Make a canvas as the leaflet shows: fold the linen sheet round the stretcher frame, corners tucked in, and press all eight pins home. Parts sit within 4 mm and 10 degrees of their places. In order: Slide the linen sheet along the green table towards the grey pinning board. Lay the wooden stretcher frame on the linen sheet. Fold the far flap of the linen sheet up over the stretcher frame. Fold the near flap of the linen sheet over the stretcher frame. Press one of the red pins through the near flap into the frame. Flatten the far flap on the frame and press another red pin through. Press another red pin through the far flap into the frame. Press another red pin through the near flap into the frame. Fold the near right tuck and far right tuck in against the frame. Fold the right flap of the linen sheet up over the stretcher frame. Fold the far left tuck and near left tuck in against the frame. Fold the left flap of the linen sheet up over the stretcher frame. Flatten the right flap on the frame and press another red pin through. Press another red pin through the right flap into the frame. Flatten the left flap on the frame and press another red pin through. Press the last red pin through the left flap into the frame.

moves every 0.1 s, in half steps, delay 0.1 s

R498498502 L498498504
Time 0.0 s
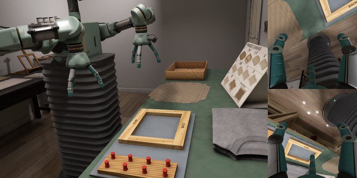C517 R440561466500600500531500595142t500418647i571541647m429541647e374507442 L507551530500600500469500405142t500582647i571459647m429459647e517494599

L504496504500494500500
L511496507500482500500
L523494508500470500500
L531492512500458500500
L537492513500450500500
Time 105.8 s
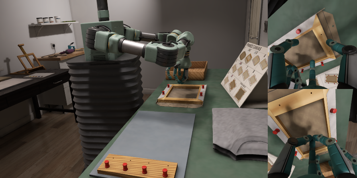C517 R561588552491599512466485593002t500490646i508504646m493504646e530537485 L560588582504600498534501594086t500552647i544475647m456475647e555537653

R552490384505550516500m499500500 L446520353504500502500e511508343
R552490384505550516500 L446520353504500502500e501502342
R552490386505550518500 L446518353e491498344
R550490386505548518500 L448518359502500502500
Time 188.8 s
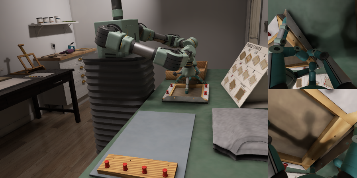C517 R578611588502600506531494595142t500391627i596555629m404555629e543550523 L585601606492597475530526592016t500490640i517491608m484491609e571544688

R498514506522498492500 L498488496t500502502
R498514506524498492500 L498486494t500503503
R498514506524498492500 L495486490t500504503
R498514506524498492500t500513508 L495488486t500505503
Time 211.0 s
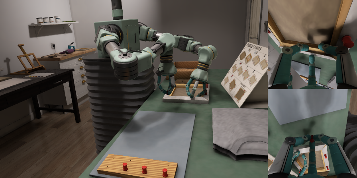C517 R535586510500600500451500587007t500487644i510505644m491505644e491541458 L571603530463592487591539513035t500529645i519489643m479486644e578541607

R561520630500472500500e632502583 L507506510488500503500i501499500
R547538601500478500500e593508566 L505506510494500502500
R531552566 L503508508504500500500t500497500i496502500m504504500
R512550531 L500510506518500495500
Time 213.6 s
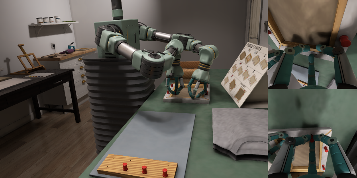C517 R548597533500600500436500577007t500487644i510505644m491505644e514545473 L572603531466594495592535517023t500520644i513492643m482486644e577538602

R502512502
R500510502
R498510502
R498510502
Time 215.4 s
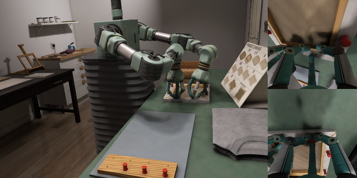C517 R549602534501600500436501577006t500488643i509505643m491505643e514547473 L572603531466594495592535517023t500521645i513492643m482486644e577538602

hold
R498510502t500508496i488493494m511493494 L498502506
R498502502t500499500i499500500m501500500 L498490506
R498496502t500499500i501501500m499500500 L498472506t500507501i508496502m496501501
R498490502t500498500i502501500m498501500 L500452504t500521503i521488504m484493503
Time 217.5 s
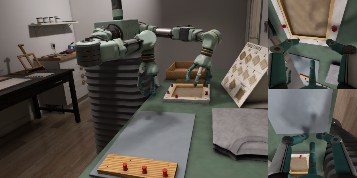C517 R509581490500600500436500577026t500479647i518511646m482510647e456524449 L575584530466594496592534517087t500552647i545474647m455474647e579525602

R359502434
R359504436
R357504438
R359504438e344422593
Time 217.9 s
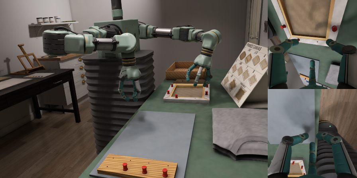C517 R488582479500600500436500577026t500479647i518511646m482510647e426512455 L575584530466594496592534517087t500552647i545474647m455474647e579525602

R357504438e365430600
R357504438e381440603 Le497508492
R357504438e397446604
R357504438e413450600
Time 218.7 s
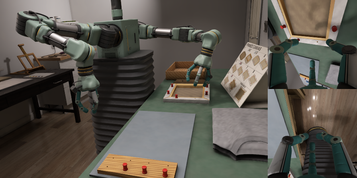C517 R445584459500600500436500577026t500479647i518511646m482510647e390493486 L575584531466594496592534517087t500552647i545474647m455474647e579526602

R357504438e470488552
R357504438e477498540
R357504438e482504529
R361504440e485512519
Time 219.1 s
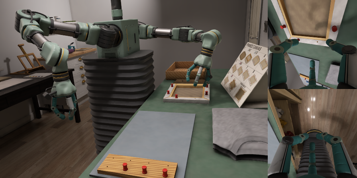C517 R421585448500600500436500577026t500479647i518511646m482510647e383491497 L575584530466594496592534517087t500552647i545474647m455474647e579526602

R380502446
R403502459
R438500474
hold
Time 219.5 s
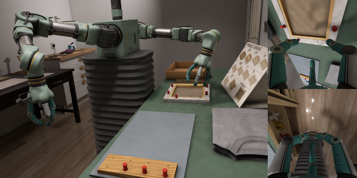C517 R405586440501600500436500577026t500479647i518511646m482510647e382493498 L575584530466594496592534517087t500552647i545474647m455474647e579526602

hold
hold
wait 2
B498498506
B495495517
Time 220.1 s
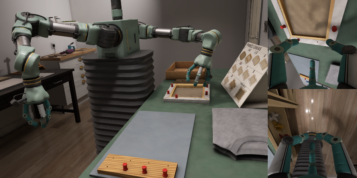C517 R403586440500600500436500577026t500479647i518511646m482510647e382493498 L575584531466594496592534517087t500552647i545474647m455474647e579526602

B491490532
L496496502 B488486544
B485482556
B483479565
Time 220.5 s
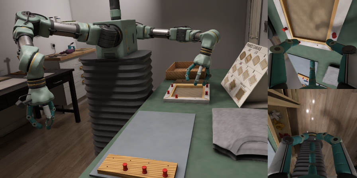C517 R413586432500600500429500571026t500479647i518511646m482510647e387493486 L576584538466594493590534526087t500552647i545474647m455474647e572526611

B481477573
B480475579
B479474583
B478473585
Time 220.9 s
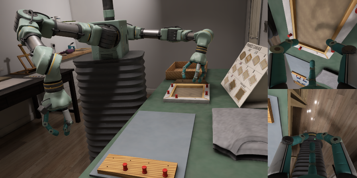C517 R434586419500600500418500557026t500479647i518511646m482510647e397493469 L575584552468594487585534541087t500552647i545474647m455474647e560526622

B478473583
B479474580
B481476575
B483479568
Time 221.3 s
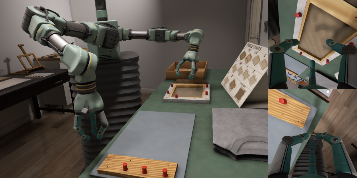C517 R463586408500600500407500537026t500479647i518511646m482510647e416493449 L571584570472594480573534559087t500552647i545474647m455474647e540526634

B485482558
B488485546
B491489534
B494494521
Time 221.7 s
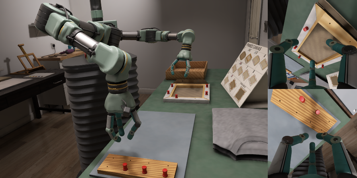C517 R488586404500600500402500520026t500479647i518511646m482510647e436493436 L565584583476594475561534571087t500552647i545474647m455474647e522526641

hold
hold
hold
hold
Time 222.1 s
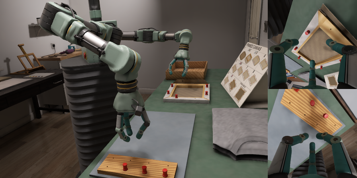C517 R491586404500600500402500517026t500479647i518511646m482510647e437493435 L564584585477594475559534573087t500552647i545474647m455474647e520526642

hold
hold
hold
hold
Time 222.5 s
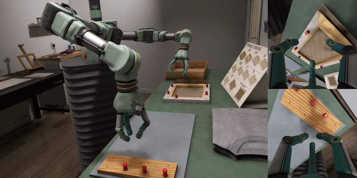C517 R491586404500600500402500517026t500479647i518511646m482510647e437493435 L564584585477594475559534573087t500552647i545474647m455474647e520526642

hold
R488496473
R478498441
R467510408
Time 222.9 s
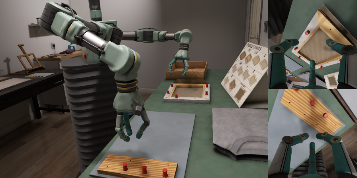C517 R491586404500600500402500517026t500479647i518511646m482510647e437493435 L564584585477594475559534573087t500552647i545474647m455474647e520526642

R465524398
R472544420
R480554449
R490544479
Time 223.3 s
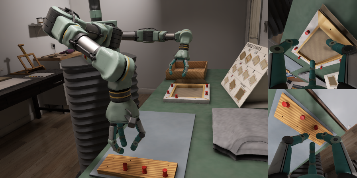C517 R487589390500600501402500518026t500479647i518511646m482510647e440498433 L564584585477594475559534573087t500552647i545474647m455474647e520526642

hold
hold
R498500502
hold
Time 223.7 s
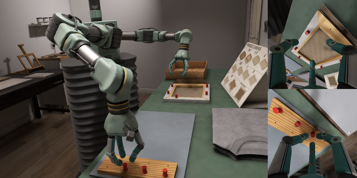C517 R486595387500600500402500518026t500479647i518511646m482510647e442502431 L564584585477594475559534573087t500552647i545474647m455474647e520526642

hold
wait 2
R496510500
R494522500t500504500i497498500m504498500e504522496
R494532500t500511500i491494500m509495500e504534494
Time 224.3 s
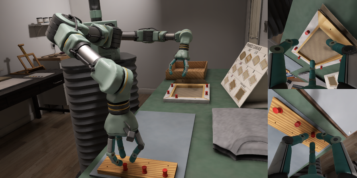C517 R486595387500600500402500517026t500479647i518511646m482510647e442502431 L564584585477594475559534573087t500552647i545474647m455474647e520526642

R496532498t500504498i495497498m506497497e506528496
R498522500t500502500i498499500m503499500e506522496
Rt500502500i498499500m502499500
R498502502t500508498i492495497m508495497
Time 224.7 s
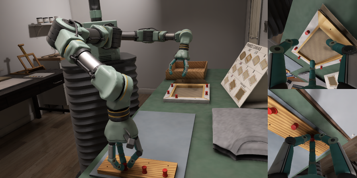C517 R485600386500600500402500517012t500485646i512507645m488507645e442506431 L564584585477594475559534573087t500552647i545474647m455474647e520526642

Rt500513493i484491490m516490490
Rt500516491i480489486m520488486
Rm519489487
Rt500514492i482489488
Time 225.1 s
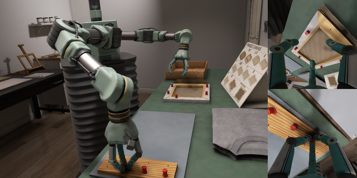C517 R485601387500600500402500517007t500489645i510506645m490506645e442507431 L564584585477594475559534573087t500552647i545474647m455474647e520526642

hold
hold
R498480502 L496496500502494502500
R500460504 L496496500504486504500
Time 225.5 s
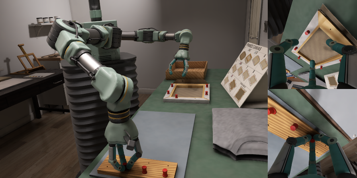C517 R485601387500600500402500517007t500489645i510506645m490506645e442507431 L564584585477594475559534573087t500552647i545474647m455474647e520526642

R507436518 L496496500506474506500
R520422535 L498498502509466507500
R541432567 L498498502509462509500
R561452594e505456508 L498498502509462509500
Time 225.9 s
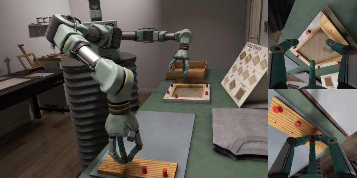C517 R487594388500600500402500518007t500489645i510506645m490506645e441501432 L564584585477594475551534579087t500552647i545474647m455474647e520526642

R574470615e514468503 L498498500507468510500
R579480623e522478498 L498498500507476508500
R581482625e530480496 L496498500504486504500
R581484627e539488491 L496496500502492502500
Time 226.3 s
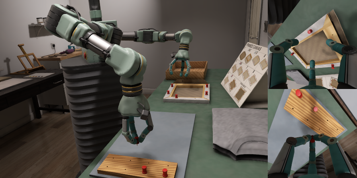C517 R497588403500600500402500517007t500489645i510506645m490506645e442495433 L564585585476594475534532588087t500552647i545474647m455474647e520527641

R579484627e549494488
R579486629e559500486
R577488629e565508483
R579492629
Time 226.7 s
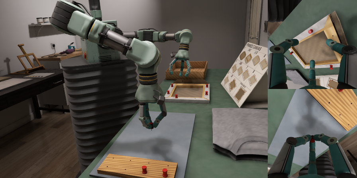C517 R510586423500600500402500517007t500489645i510506645m490506645e448493432 L564584585477594475530532590087t500552647i545474647m455474647e520527641

R577494629
R577498629
R575498631
R575500631
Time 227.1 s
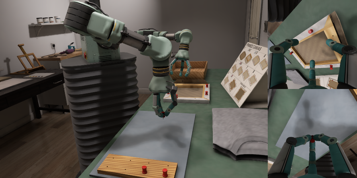C517 R522585442500600500402500517007t500489645i510506645m490506645e460495429 L564584585476594475530532590087t500552647i545474647m455474647e520527641

R575500631e626554495
R573500631e630562501
R575500631e635570509
R575500631
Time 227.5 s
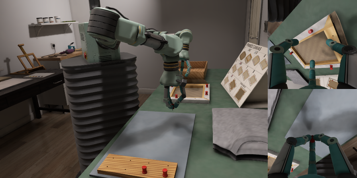C517 R536586464500600500402500517007t500489645i510506645m490506645e483504428 L564584585476594475530532590087t500552647i545474647m455474647e520527642

R575500631
R575500631
R575500631
R575500631
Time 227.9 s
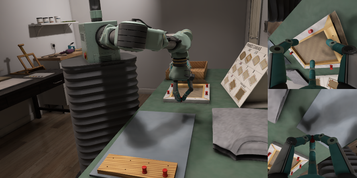C517 R548586484500600500402500517007t500489645i510506645m490506645e505516433 L564584585476594475530532590087t500552647i545474647m455474647e520527642

R575500631
R575500631e633560591
R575500631
R573502629
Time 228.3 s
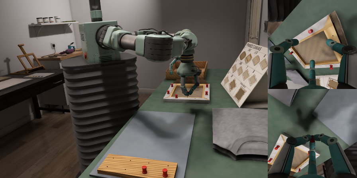C517 R558587502500600500402500518007t500489645i510506645m490506645e520524442 L564584585476594475530532590087t500552647i545474647m455474647e520527642

R569514621
R560528606
R541544575
R523550542
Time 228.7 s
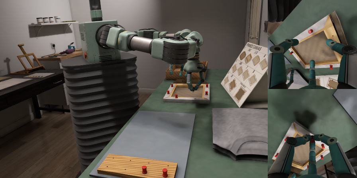C517 R571589522500600500402500518007t500489645i510506645m490506645e539532461 L564584585476594475530532590087t500552647i545474647m455474647e520527642

R507542518
hold
hold
hold
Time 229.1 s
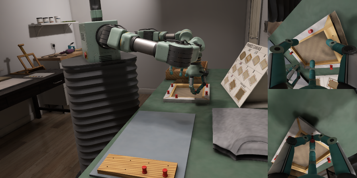C517 R573596526500600500402500518007t500489645i510506645m490506645e540535463 L564584585476594475530532590087t500552647i545474647m455474647e520527642

hold
hold
hold
hold
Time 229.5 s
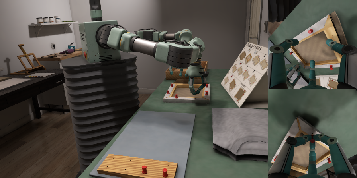C517 R573596526500600500402500518007t500489645i510506645m490506645e540535463 L564584585476594475530532590087t500552647i545474647m455474647e520527642

R496506500
R498514502
R498516502
R498514502
R498510502i483489489m519490487
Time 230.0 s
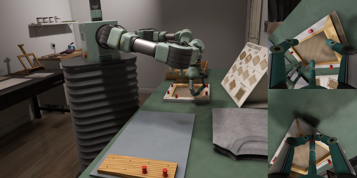C517 R573598526500600500402500518007t500489645i510506645m490506645e540536463 L564584585476594475530532590087t500552647i545474647m455474647e520527642

R498510502
R498510502
R498510502
hold
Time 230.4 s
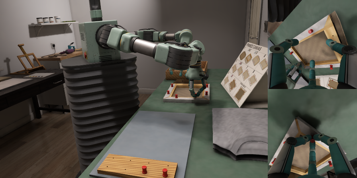C517 R573600526500600500402500518007t500489645i510506645m491506645e540537463 L564584585477594475530532590087t500552647i545474647m455474647e520527642

hold
hold
R496504500
hold
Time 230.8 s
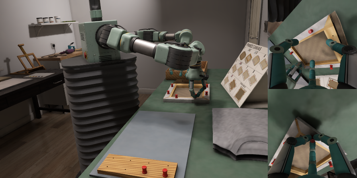C517 R573600526500600500402500518007t500489645i510506645m491506645e540537464 L564584585476594475530532590087t500552647i545474647m455474647e520527642

hold
R496508502t500517490i479488486m521488485
R496512502t500519489i476486483m524486482
R496518502t500520488i476486482m524486481
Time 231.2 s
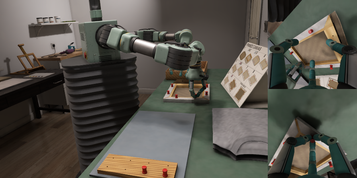C517 R573600526500600500402500518006t500489645i510506645m491506645e540537464 L564584585477594475530532590087t500552647i545474647m455474647e520527642

R496520500
R496524500
R496526500
hold
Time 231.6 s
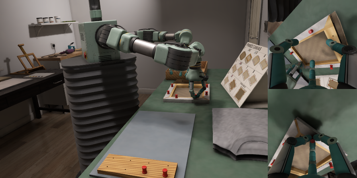C517 R573602526501600500402500518006t500490645i510506644m491506644e540538464 L563584585477594475530532590087t500552647i545474647m455474647e520527641

hold
R496518500
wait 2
R496508500t500510495i486492492m513492492 L505500508501498492500t500501500i501499500m499499500
R496500500t500499500i499500500m501500500 L513500513503496482500
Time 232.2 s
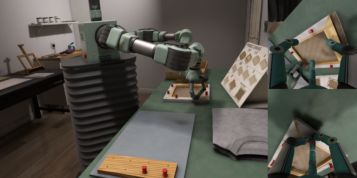C517 R573602526501600500402501518006t500490645i510506644m491506644e540538464 L563584585477594475530532590087t500552647i545474647m455474647e520527641

R496496502t500498500i501500500m499500500 L522502523506494470500
R496490502t500497500i502501500m498501500 L526504528507492461500
R496472502t500497500i503501500m497501500 L528504530509492457500
R494450498t500494500i504503500m495503500 L528504532509490455500
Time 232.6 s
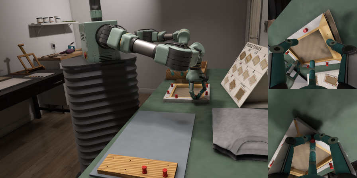C517 R573602526500600500402500518011t500487645i512507645m490507645e540538464 L567585587489597477532526591089t500552647i545474647m455474647e519528646

R484432479t500494501i505503501m494503501 L528502532507490453500
R473426454t500495501 L528504530507490455500
R456442419t500497501m497501501 L524502526505492460500
R442462392i501501501m498501501 L519502519504494470500
